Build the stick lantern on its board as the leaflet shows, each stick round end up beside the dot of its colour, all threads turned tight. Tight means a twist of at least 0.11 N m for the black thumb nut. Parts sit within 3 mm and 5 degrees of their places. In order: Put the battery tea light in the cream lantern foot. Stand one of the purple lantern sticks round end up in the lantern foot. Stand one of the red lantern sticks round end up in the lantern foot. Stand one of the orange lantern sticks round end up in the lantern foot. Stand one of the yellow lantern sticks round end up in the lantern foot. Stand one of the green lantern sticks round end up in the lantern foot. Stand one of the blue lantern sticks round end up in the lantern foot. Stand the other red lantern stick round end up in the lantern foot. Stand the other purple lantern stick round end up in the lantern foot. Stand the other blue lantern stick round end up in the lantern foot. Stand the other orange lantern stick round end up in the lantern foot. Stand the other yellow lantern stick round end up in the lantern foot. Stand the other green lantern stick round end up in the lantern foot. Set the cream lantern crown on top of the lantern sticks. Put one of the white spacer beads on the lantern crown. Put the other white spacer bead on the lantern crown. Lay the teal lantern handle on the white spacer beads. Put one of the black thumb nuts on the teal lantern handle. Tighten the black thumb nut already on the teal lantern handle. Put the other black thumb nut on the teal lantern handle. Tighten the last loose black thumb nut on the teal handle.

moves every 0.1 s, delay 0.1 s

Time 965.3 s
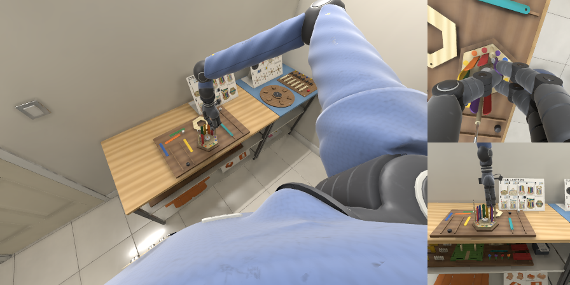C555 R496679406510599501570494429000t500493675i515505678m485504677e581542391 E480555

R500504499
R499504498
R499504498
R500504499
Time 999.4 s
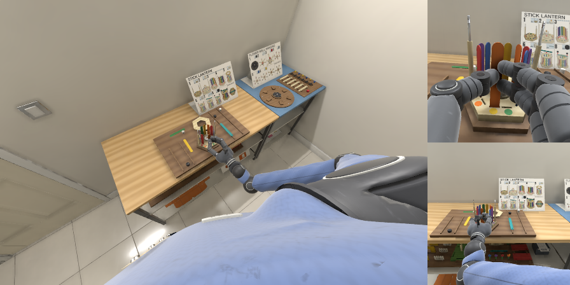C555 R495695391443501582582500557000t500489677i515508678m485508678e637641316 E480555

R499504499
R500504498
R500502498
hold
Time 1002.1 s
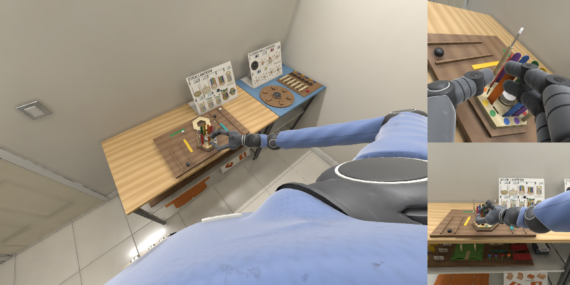C555 R496687387409534523508460591013t500481676i515517678m485517678e657596331 E480555

R497488504510476479500
R496489504511477478500
R495489503511477478500e478481534
R494489503512477476500
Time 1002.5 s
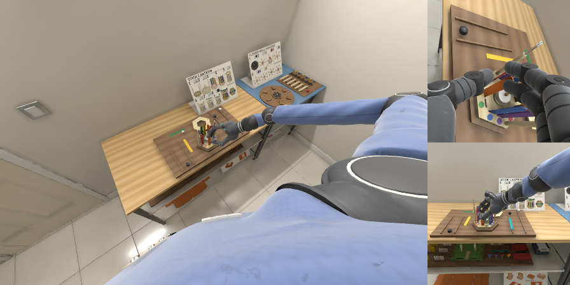C555 R494683388419559502465450579013t500481676i515517678m485517678e654586341 E480555

R493489503514477475500
R492488503514478474500
R492489502515478471500m500500501
R491489502516478469500m500500501e435479555
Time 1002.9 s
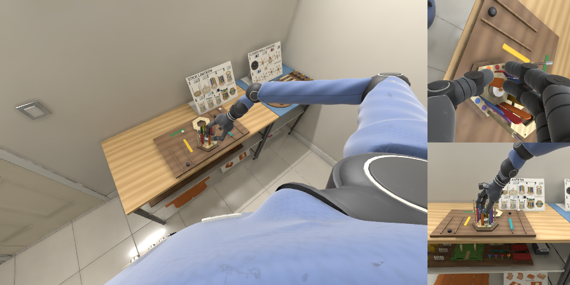C555 R493680389446584494427456552013t500481676i515517678m485517677e641580357 E480555

R491490503515480470500e428479553
R491491503514483472500e425481547
R492498502512487477500e431481538
R494509501508492484500e447482527
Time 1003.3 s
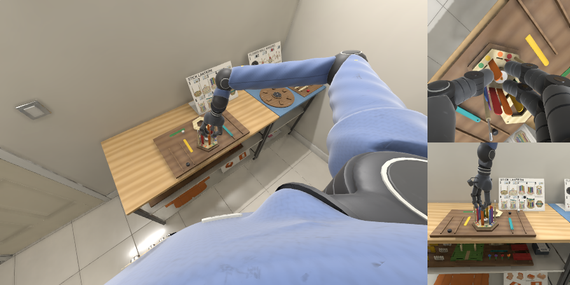C555 R491678390483598504404482521013t500481676i515517678m485517678e614572378 E480555

R498516501504496491500e466489515
R500515500e481494507
R500510499501500498500e493498503
Re496498502
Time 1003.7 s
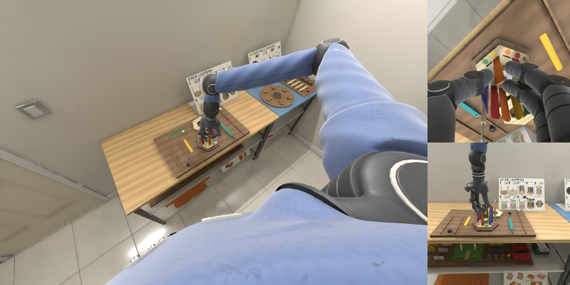C555 R491684391494599508401492515013t500481676i515517678m485517678e599566385 E480555

hold
hold
hold
Rt500504500i500496500m500494499
Rm500494499
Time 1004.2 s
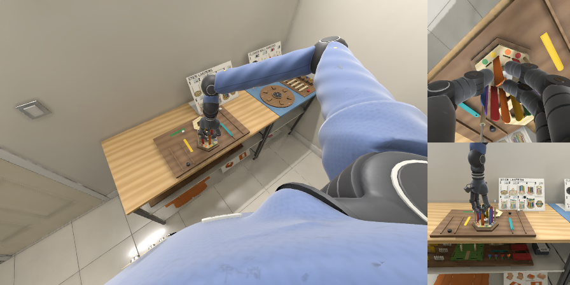C555 R490684391494599509401493515013t500481676i515517678m485517678e597565386 E480555

Rt500504500i500496500m500495500
Rt500504500i500496500m500496500
Rt500504500i500496500m500496500
Rt500504500i500496500m500495500
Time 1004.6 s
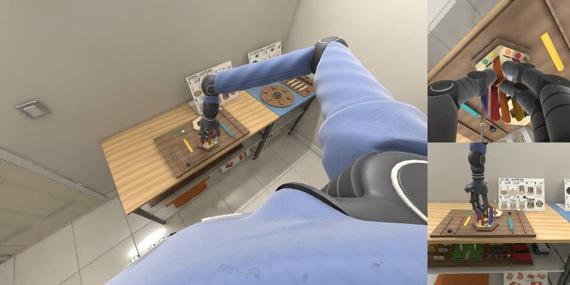C555 R490684391494599509401493515004t500486676i515513678m485511678e597565386 E480555

Rt500504500i500495500m500497500
Rt500501500i500499500m500499500
R500496499t500504498i500496498m500497498
R499489499t500508496i500494497m500493497
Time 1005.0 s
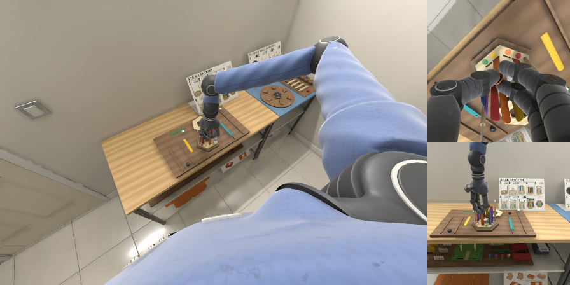C555 R490684391494599509401493515000t500490676i515508678m485507678e597565386 E480555

R499483499500495500500t500510496i500493497m500492497
R499481499500484499500
R498483499499472498500i500495498m500493497
R498488500499463497500m500492496
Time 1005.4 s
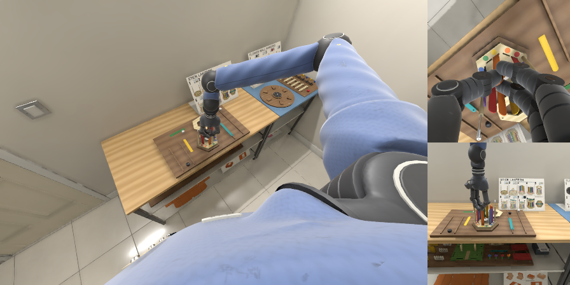C555 R490679391494599508400493504000t500493675i515505676m485506677e598562386 E480555

R498492502499458497500i500495498e496488502
R497493503499457498500e496488502
R496494503499457498500m500492497e497491502
R497495503499457499500e495491502
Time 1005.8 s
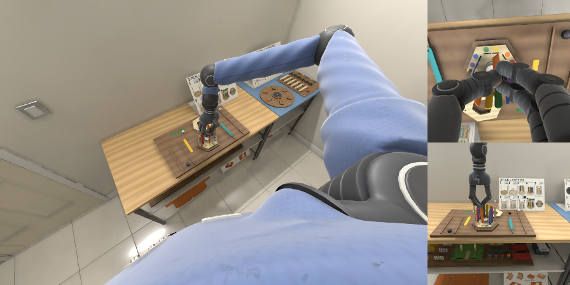C555 R489675392494600503416497447000t500493675i515505676m485506677e596557387 E480555

R496495504498457500500
R496496504498457500500
R496498504499457501500i500495498
R495500503499457502500
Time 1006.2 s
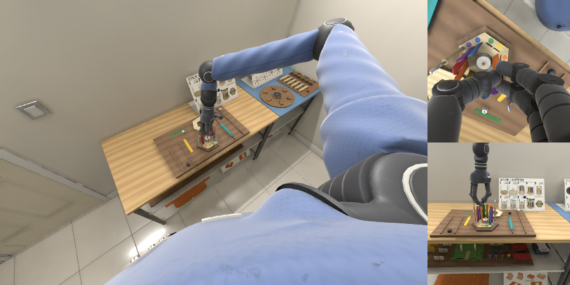C555 R488674394495600497466496406000t500493675i515505676m485506677e594553388 E480555

R496501501499461502500e492492503
R497502499499467502500e493494503
R497504498500476501500
R498507496500487501500
